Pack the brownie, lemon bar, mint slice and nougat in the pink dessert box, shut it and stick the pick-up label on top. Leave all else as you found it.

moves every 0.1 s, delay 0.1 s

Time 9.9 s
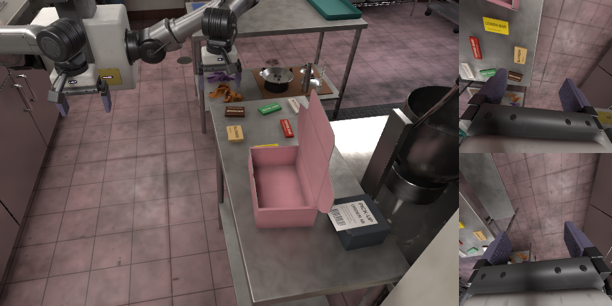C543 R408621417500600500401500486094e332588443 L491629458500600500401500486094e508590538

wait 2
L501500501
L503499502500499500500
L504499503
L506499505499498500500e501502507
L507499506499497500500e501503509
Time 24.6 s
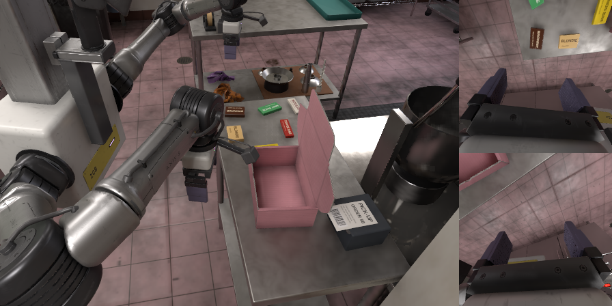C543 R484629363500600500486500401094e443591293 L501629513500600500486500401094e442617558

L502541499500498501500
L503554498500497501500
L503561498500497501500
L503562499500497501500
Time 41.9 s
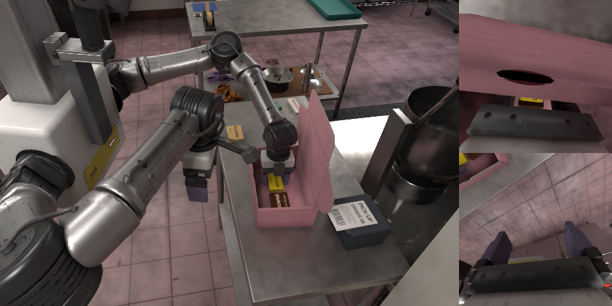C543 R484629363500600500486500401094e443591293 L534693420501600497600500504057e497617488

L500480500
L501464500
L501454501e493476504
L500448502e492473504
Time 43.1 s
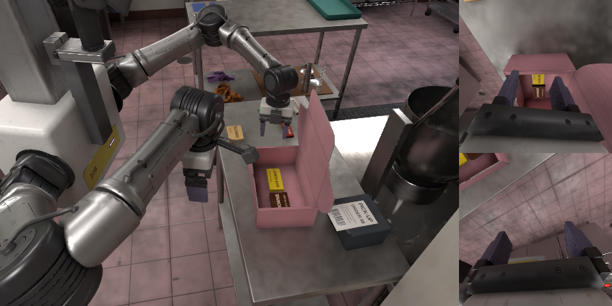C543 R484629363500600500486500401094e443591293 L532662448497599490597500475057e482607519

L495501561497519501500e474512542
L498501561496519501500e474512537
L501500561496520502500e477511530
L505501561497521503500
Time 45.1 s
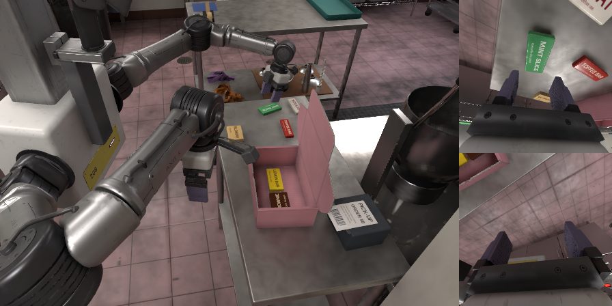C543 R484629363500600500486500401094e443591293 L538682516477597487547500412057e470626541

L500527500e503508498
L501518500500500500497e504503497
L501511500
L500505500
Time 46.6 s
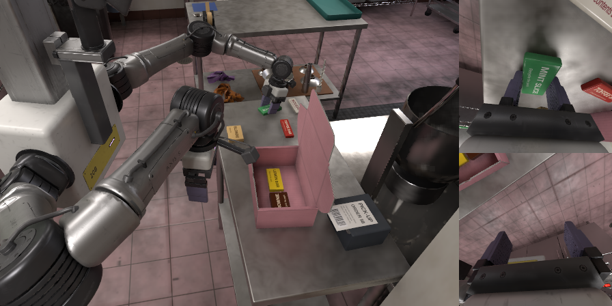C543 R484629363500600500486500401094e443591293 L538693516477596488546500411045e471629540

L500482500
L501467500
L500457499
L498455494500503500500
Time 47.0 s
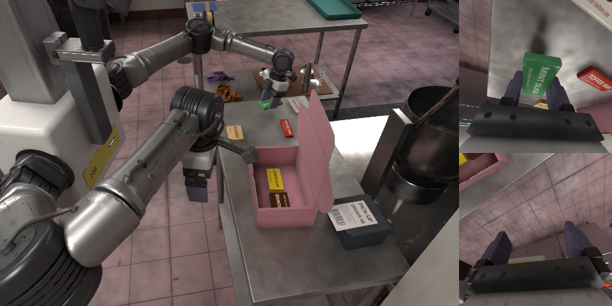C543 R484629363500600500486500401094e443591293 L538681516477596488546500411045e470625541

L495460486501508500500e497483499
L490469474500514500500e500484497
L486478463500520500500e503488495
L482487453500525500500e505490493
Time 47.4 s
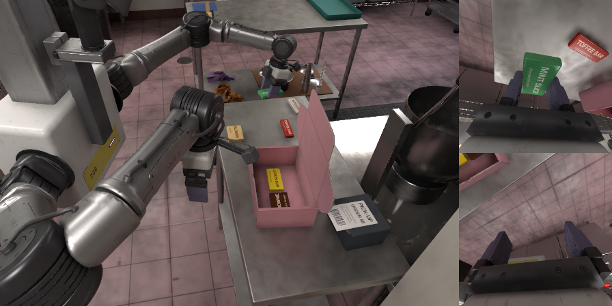C543 R484629363500600500486500401094e443591293 L534668507475597492530500404045e469619540

L480492446500529500500e509491489
L480495443500530500500e513492485
L480496442500531501500e516492481
L479496442500531501500e518490477
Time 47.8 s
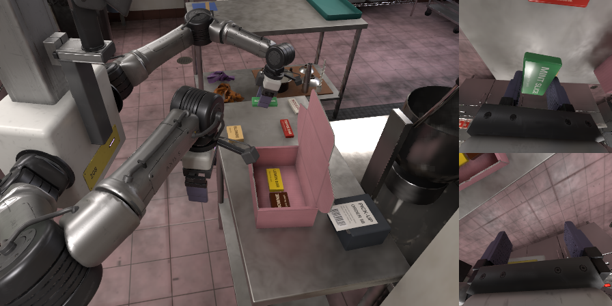C543 R484628363500600500486500401094e443591293 L525665484475597504488501401045e474616534

L479496442499531500500
L479496442499531500500
L482496443500531500500
L490496444500532500500e524492459
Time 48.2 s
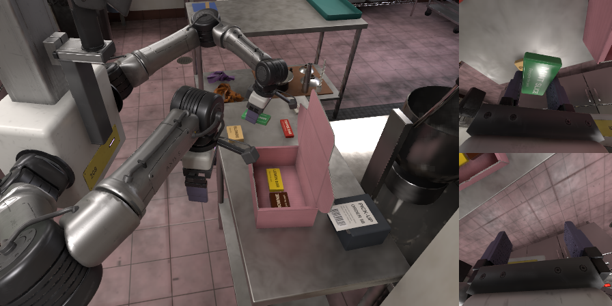C543 R484629363500600500486500401094e443591293 L517663460479597514446500416045e482612522

L501497446500533501500e524492454
L517499448500536501500e524497449
L530502450499538500500e523502445
L536504452499538500500e520505444
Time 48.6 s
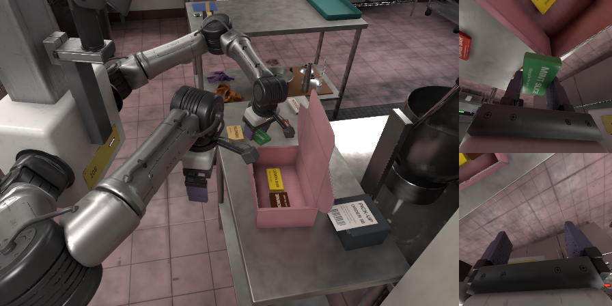C543 R484629363500600500486500401094e443591293 L522663439487597523412500453045e492611501

L537506455500537500500e515506448
L529507465500529499500
L520505477500519499500
L510502490500509499500
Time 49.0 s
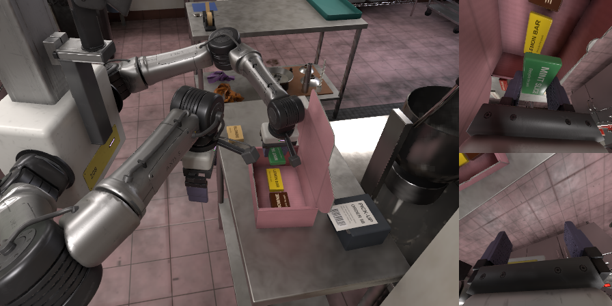C543 R484628363500600500486500401094e443591293 L533665423498597526400500493045e496613484

L504501498
hold
hold
hold
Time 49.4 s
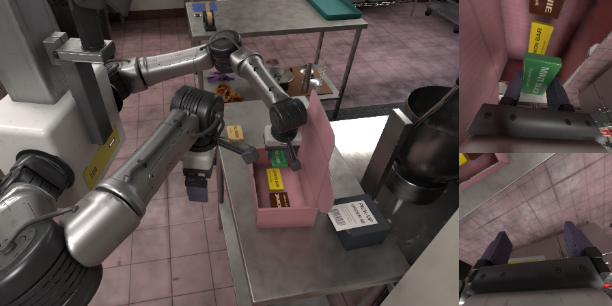C543 R484629363500600500486500401094e443591293 L534665423499597526400500495045e497614483

hold
L500506500
L500515500
L500528500
L500535500
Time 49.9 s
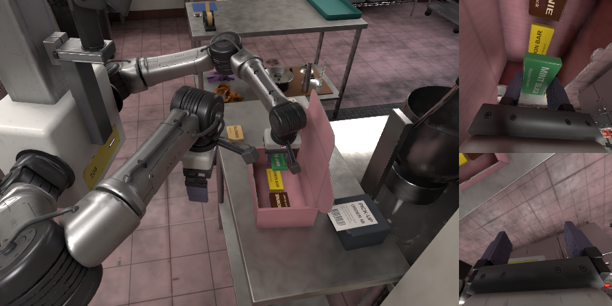C543 R484629363500600500486500401094e443591293 L534671423499597526400500495045e497617483

L500536500500501500500e503517499
L500531500e502513499
L500524500
L500519500
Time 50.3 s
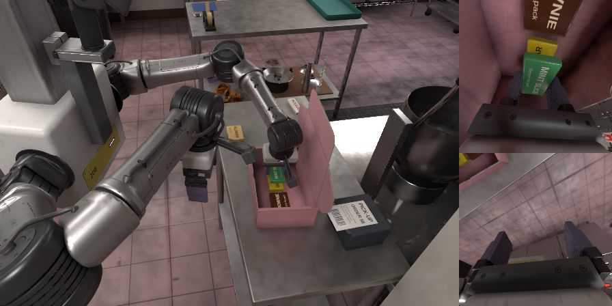C543 R484629363500600500486500401094e443591293 L534684423499597526400500496045e498623482

L500512500
L500507500500500500512
L500503500
hold
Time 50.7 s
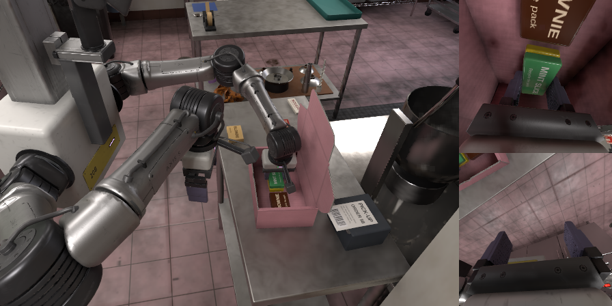C543 R484629363500600500486500401094e443591293 L534688423499597526400500496045e499625482

hold
L500500500
hold
hold
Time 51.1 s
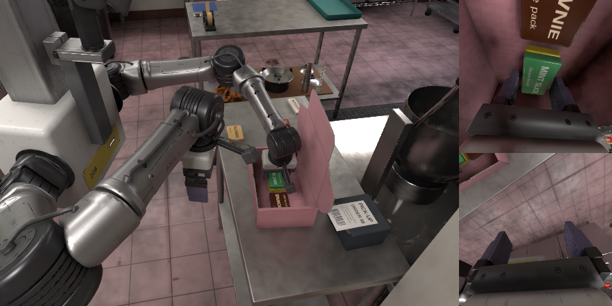C543 R484629363500600500486500401094e443591293 L534688423499597526400500496057e499625482

hold
L500490500
L500478500
L501461500
L500451502500500500489e495473504
L499451510499499500500e493472512
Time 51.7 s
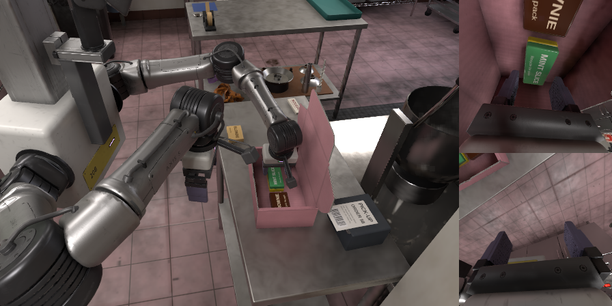C543 R484629363500600500486500401094e443591293 L534677423499597526400500496057e498618483

L498460521e492478521
L497476539498498500500e490489538
L495488553497498500500e486494551
L495497563497497500500e481499559
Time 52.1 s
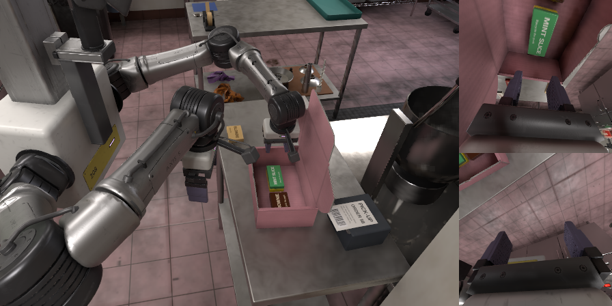C543 R484628363500600500486500401094e443591293 L534663434499597524400500494046e493612498

L494499564497497500500e478503558
L495501565497497500500e475506556
L497500564496497500500e472507553
L503500563496497500500e473507545
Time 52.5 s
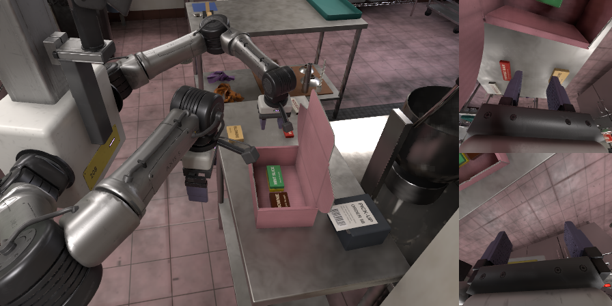C543 R484629363500600500486500401094e443591293 L532663460499598519400500490046e483614521

L511500560497497500500e477508535
L522501557497497500500e483508524
L531502554496497500500e490507514
L536504552496497499500
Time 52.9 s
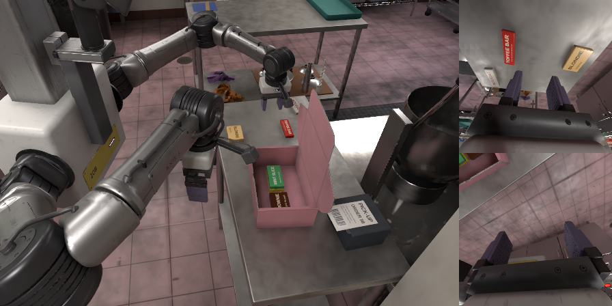C543 R484629363500600500486500401094e443591293 L538663485498599513401500486046e476617532

L539507552497497499500
L539512550497497499500
L539517548497497499500
L537520546497497498500
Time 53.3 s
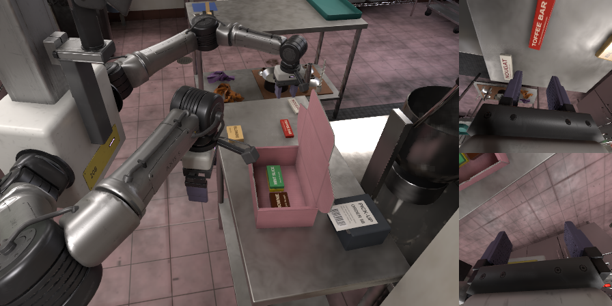C543 R484629363500600500486500401094e443591293 L554666506498600507402499482046e479622530

L533519541497497498500
L525515530
L516510518499499499500
L508505507
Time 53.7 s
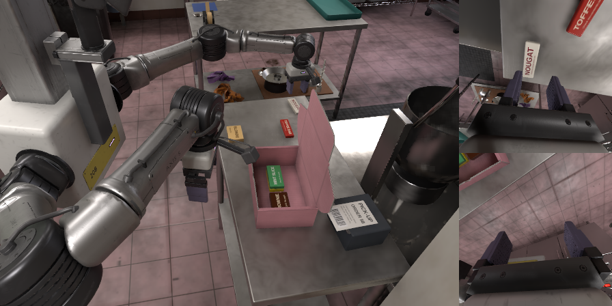C543 R484629363500600500486500401094e443591293 L565673521499600504402500478046e485627523

L503502502
hold
hold
hold
L500508500e502499499
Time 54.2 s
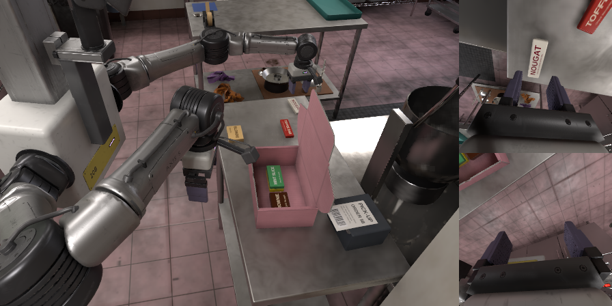C543 R484629363500600500486500401094e443591293 L567674522499600503402500478046e485628522

L500518500
L499529501
L498536501500499500497
L499535501
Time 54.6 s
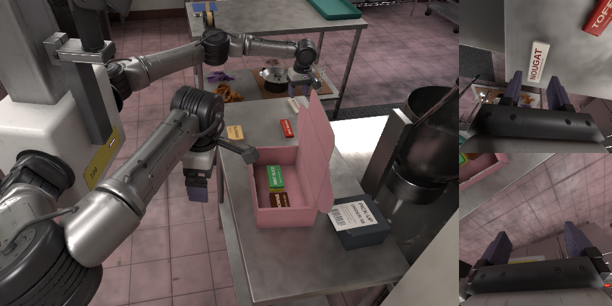C543 R484628363500600500486500401094e443591293 L567682523499600504402500478046e485632522

L500528500
L500518500
L500511500500500500497
hold
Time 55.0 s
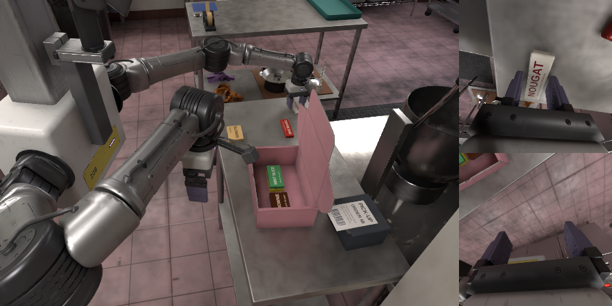C543 R484628363500600500486500401094e443591293 L566693523499600504403500477040e486636522

hold
L500500500
L500500500500500500497
hold
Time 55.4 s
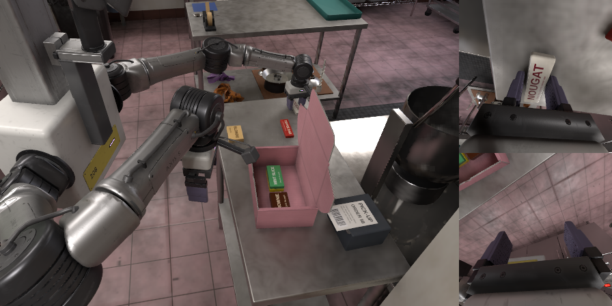C543 R484629363500600500486500401094e443591293 L566693523499600503403500477037e486636522

L500500500500500500497
hold
L500500500500500500497
hold
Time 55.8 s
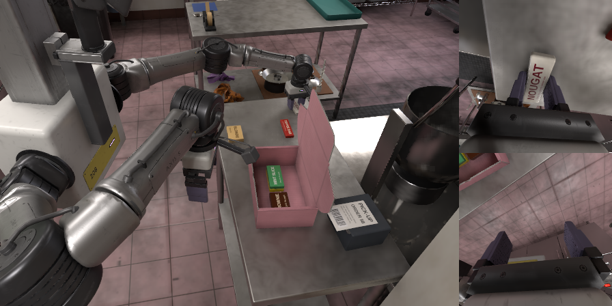C543 R484629363500600500486500401094e443591293 L566693523499600503403500477032e486636522

L500500500500500500497
hold
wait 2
L500491500
L500480500
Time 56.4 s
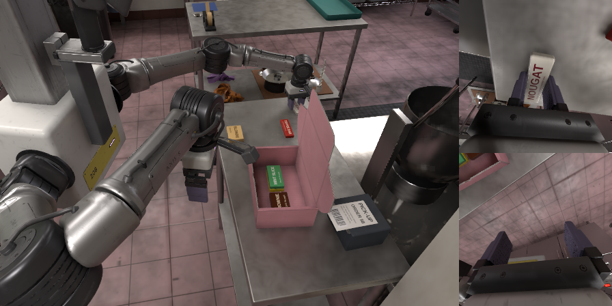C543 R484629363500600500486500401094e443591293 L566693523499600504403500477031e486636522

L500464500
L500454499
L496452493e495474505
L490459486500501500500e491475510
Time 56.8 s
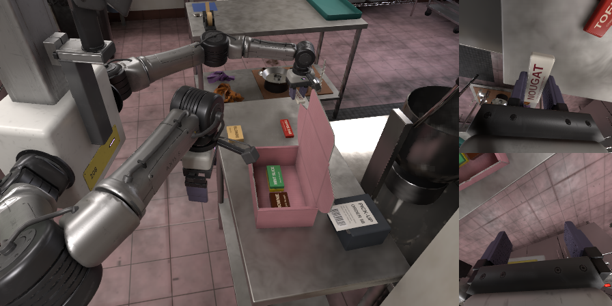C543 R484629363500600500486500401094e443591293 L566676522500600504403500477031e484628524

L480470474
L472480464500502501500
L466487455
L463492449499503500500e484492517
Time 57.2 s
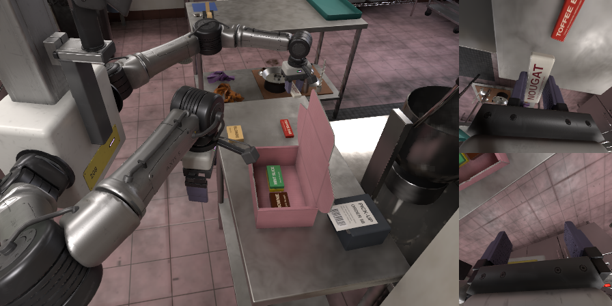C543 R484629363500600500486500401094e443591293 L555666508499600504402500480031e478622531

L461495446499503500500e488492512
L461495445
L463495446500502501500
L468495444500503501500
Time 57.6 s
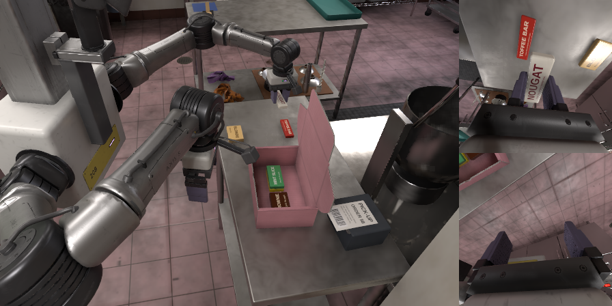C543 R484629363500600500486500401094e443591293 L539664487500600504401501483031e474619535

L476497441499503501500e513493483
L484498438499502501500e519490474
L492499436499502500500
L499499435500503500500
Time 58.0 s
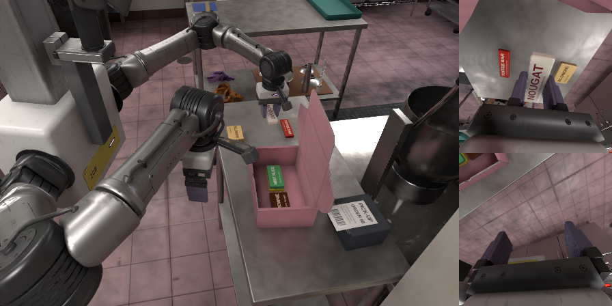C543 R484628363500600500486500401094e443591293 L532663462500600504401500486031e481616525

L503501434500503500500
L505501433499503500500e526496448
L505501433499503500500e523496446
L505502434e520497443
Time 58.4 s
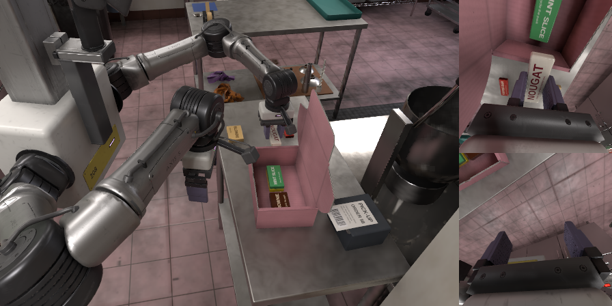C543 R484629363500600500486500401094e443591293 L533663435500600504400500491031e492614504

L505503434500502500500e517501441
L505505435500503500500e513504441
L505505438e510505440
L505504444500502500500e505505445
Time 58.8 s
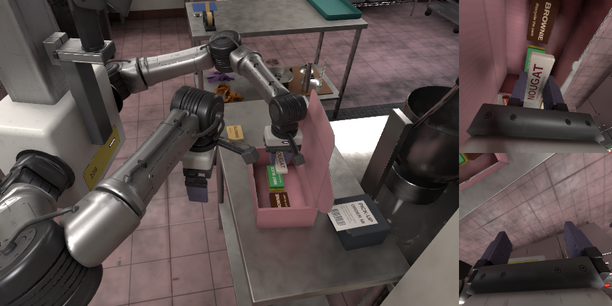C543 R484628363500600500486500401094e443591293 L535665408499600504400500494031e497615479

L504503458e501503459
L502502474499501499500
L501501489499501499500
L501500497
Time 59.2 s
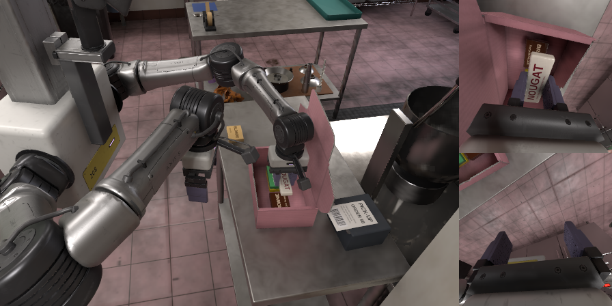C543 R484629363500600500486500401094e443591293 L535666396500600503400500495031e498616467

hold
hold
L500507500
L500515501
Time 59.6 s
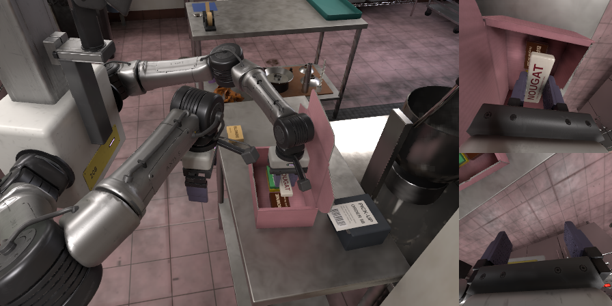C543 R484629363500600500486500401094e443591293 L535666395500600503400500496031e498617467

L500528501
L500535500
L500537500
L499532500
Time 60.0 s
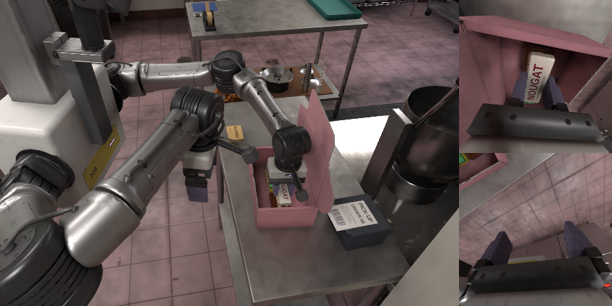C543 R484629363500600500486500401094e443591293 L535679396500600503400500496031e499624467

L500525500e501512499
L500518500e501507497
L501512500
L500508500500500500514
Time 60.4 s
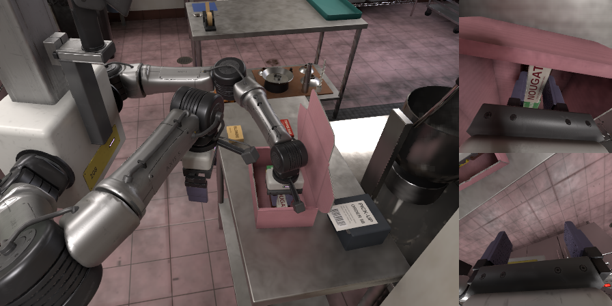C543 R484629363500600500486500401094e443591293 L535688396500600503400500496031e499628466

hold
hold
hold
hold
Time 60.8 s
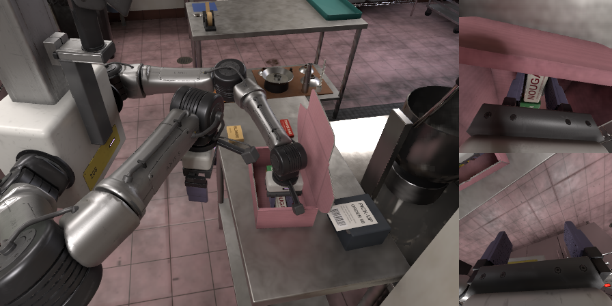C543 R484629363500600500486500401094e443591293 L535689396500600503400500496045e499629466

L500500500
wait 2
R505500500500496500460 L500492500
R511500500500490500460 L500481500
R522500500500481500460 L501465500
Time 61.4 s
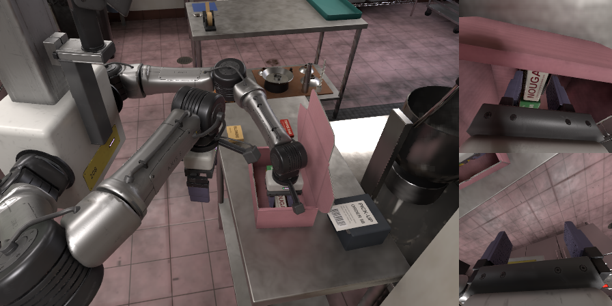C543 R486629363500600500492500400094e444592294 L535685395500600503400500496045e499627466

R531501499500473500500 L501454501500500500484e497473501
R536501499500469500460 L500448506
R538501499500467499460 L500451513
R538501500500466499460e519509515 L499457526
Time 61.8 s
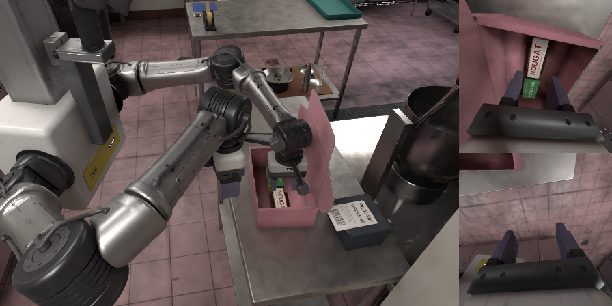C543 R500629363500600500533500406059e452597298 L535666398500600503400500496045e498617469

R538501500500465499500e518506517 L499462538
R538501500499466500500 L499467548
R539502499499466500500 L499470552499500500500
R539501499500466499500 L498470554e488486548
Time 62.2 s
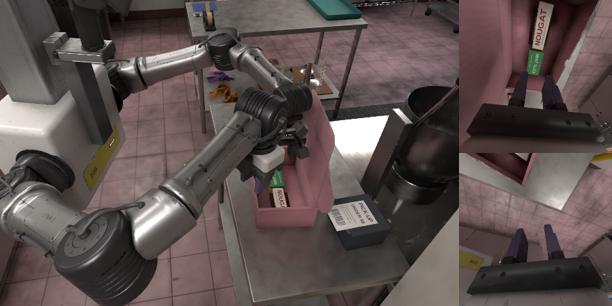C543 R516629362499600500574500432028e460600306 L535651416501600502400501496029e495610486

R538501499500466499500 L498470554499500501500e485485545
R538500499500466499500 L499470553
R539501500500466499500 L500470553499500500500
R538501501500469499500 L502472549499500500500
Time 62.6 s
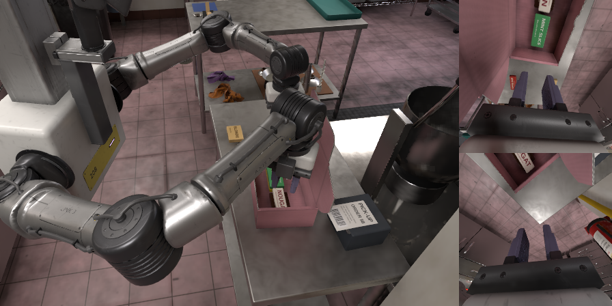C543 R531630362500600501597501474028e467604315 L535639438500600501400500496029e489605504

R538502503499473499500 L505475544
R539504506499481499500 L516484531
R539505509499488500500 L526491518e501496494
R536505511 L535499504500500500500e509498479
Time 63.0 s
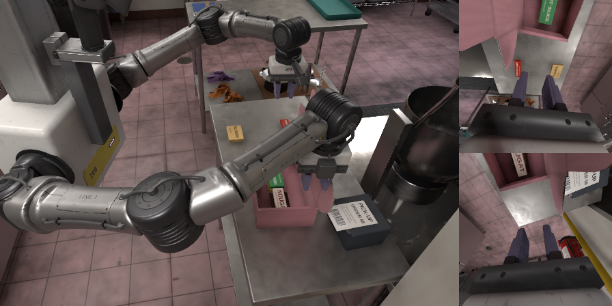C543 R547631364499600500600501503028e475606332 L541631451500600500400500496029e486604509

R531505510 L537503497
R522504508 L529506494
R513502505 L518504495
R506500503500500499500 L508502497
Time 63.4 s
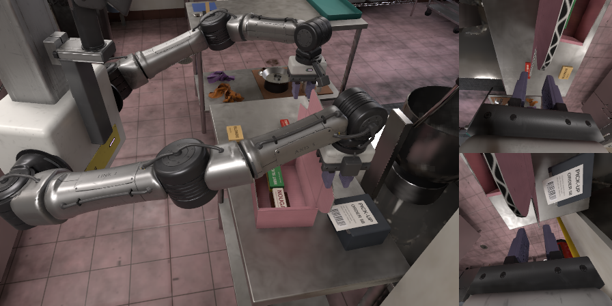C543 R557633367499600500600501504028e479608354 L553633450499600500400499496029e490604500

L503501499
hold
hold
R501507501 L501507500
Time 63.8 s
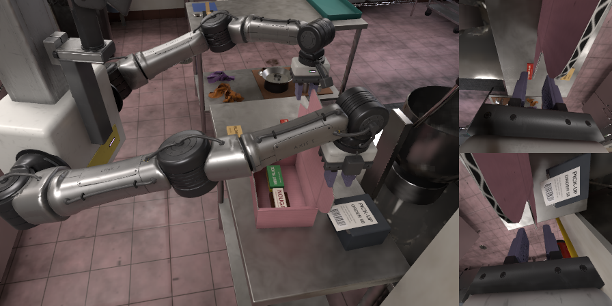C543 R557633367500600500600500505028e479608357 L554633450500600500400500496029e491605499

R502515502 L501515502
R501524502 L501523502
R500526501 L500526501
R500523500 L500523500
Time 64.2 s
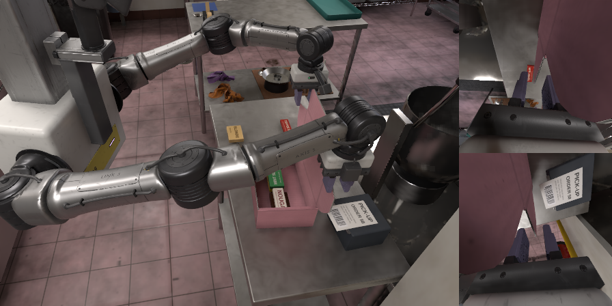C543 R558641368500600500600500505028e480612350 L554641450500600500400500496029e491609501

R500516500500500500472 L500516500500500500472
R500507501 L500508500e500501501
Le499498500
R500500500e499497500
